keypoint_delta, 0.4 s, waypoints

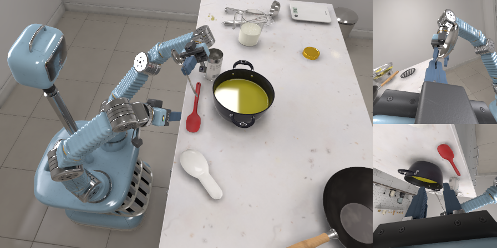R -30 709 537, 57 65 51, -81 33 48, 34. L 15 653 687, -31 -11 -94, -83 51 22, 2. Camera 1817, 2 82 58, 100 -2 0

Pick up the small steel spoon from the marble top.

R504497494501474527500486515 L501516439465468523458476520
